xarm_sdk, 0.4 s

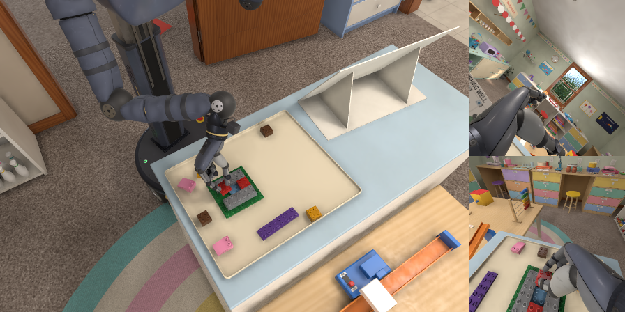R 571 -223 879, 54 -1 -84, -26 -95 -15, 7, tips 15 30 125, 16 59 126, 7 45 63, -10 43 56, -22 41 51. L 485 212 1284, 52 -86 -1, -84 -51 -18, 96, tips 15 12 123, 21 -106 124, 4 -106 125, -13 -107 122, -28 -104 102. Camera 906 -481 1662, -40 38 -84, 72 70 -3
right.set_servo_cartesian([571.1, -222.6, 878.8, -169.7, -31.5, -20.6])
right.set_gripper_position(62)
right.move_thumb(14.8, 30.0, 124.6)
right.move_index(15.7, 59.0, 125.7)
right.move_middle(6.6, 45.1, 63.4)
right.move_ring(-9.9, 43.0, 56.0)
right.move_little(-22.2, 41.3, 50.9)
left.set_servo_cartesian([484.9, 211.9, 1283.6, -94.4, -79.4, -144.6])
left.set_gripper_position(850)
left.move_thumb(15.0, 12.0, 123.1)
left.move_index(21.1, -105.6, 124.2)
left.move_middle(4.0, -106.2, 125.3)
left.move_ring(-12.6, -106.9, 121.5)
left.move_little(-28.1, -104.4, 102.2)

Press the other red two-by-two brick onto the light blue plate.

right.set_servo_cartesian([569.8, -227.4, 871.7, -169.7, -31.5, -22.1])
right.set_gripper_position(0)
right.move_thumb(15.9, 36.7, 122.4)
right.move_index(16.7, 51.8, 123.6)
right.move_middle(6.5, 45.2, 64.0)
right.move_ring(-9.9, 42.2, 56.8)
right.move_little(-21.9, 41.1, 51.1)
left.set_servo_cartesian([484.9, 212.2, 1283.6, -94.2, -79.4, -144.7])
